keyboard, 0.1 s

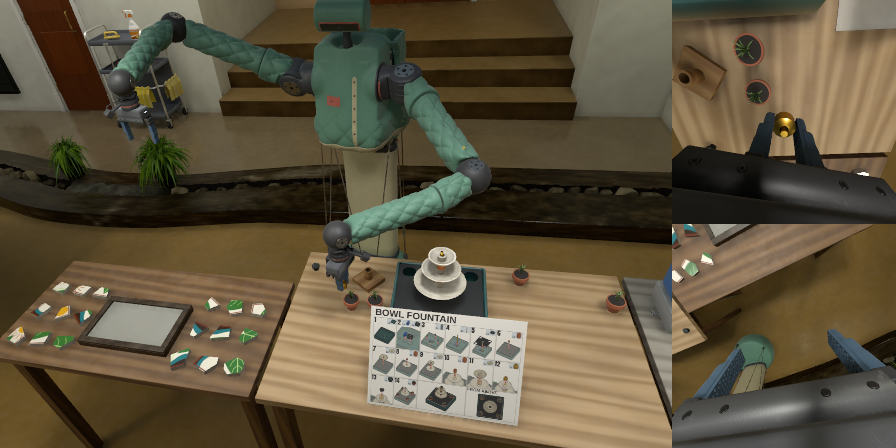R -774 721 1511, 0 100 0, -93 0 37, 110. L -74 1085 1066, 0 100 0, -47 0 -88, 26. Base. Camera 1263, -6 62 79, 100 9 0

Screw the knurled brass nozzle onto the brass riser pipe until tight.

L> d24 r14 w1 q3 x10
